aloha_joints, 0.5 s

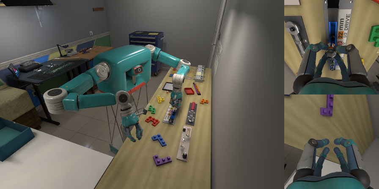R joints 35 87 -36 130 -118 77 -50, 424 -404 167, 45 -13 -88, 20 -95 24, 22, tips 0 -18 123, 17 0 123, 0 17 123, -18 0 123. L joints 68 29 -65 99 -107 95 -41, 418 71 88, 0 0 -100, -51 -86 0, 23, tips 0 16 122, 19 0 122, 0 -21 122, -17 0 122. Torso joints 470. Base. Camera 775 -812 745, -51 68 -52, 80 59 -2
[1.193, 0.514, -1.142, 1.726, -1.868, 1.652, -0.722, 0.19, 0.000, 0.016, 0.122, 0.019, 0.000, 0.122, 0.000, -0.021, 0.122, -0.017, 0.000, 0.122, 0.610, 1.525, -0.621, 2.267, -2.060, 1.342, -0.871, 0.17, 0.000, -0.018, 0.123, 0.017, 0.000, 0.123, 0.000, 0.017, 0.123, -0.018, 0.000, 0.123, 0.470, 0.000, 0.000, 0.000]

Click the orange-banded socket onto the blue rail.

[1.180, 0.506, -1.154, 1.729, -1.879, 1.641, -0.714, 0.07, 0.000, -0.003, 0.110, -0.011, 0.000, 0.103, 0.000, 0.010, 0.104, 0.009, 0.000, 0.105, 0.609, 1.526, -0.621, 2.267, -2.060, 1.341, -0.871, 0.18, 0.000, -0.017, 0.123, 0.017, 0.000, 0.123, 0.000, 0.017, 0.123, -0.018, 0.000, 0.124, 0.470, 0.000, 0.000, 0.000]
